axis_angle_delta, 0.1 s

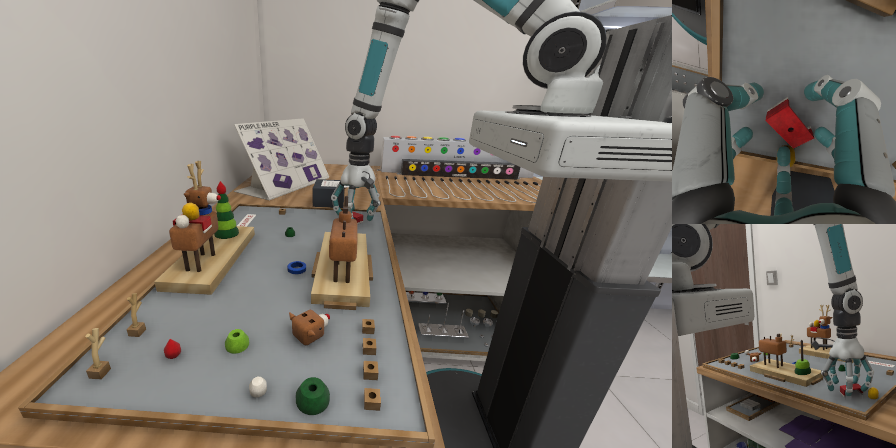R 422 -216 915, 0 0 -100, 79 -61 0, 82, tips 0 -49 147, 47 -15 147, 29 39 147, -29 39 147, -47 -15 147. Base. Camera 444 677 1249, 4 -92 -39, -100 -6 3

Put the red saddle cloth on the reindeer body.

position: 0.0 0.1 -0.4; rotation: -0.69 -0.72 -0.03 0.1; gripper: 7.2; thumb: 0.0 0.5 0.0; index: -0.5 0.2 0.0; middle: -0.3 -0.4 0.0; ring: 0.3 -0.4 0.0; little: 0.5 0.2 0.0
base: 0.0 0.0 0.0
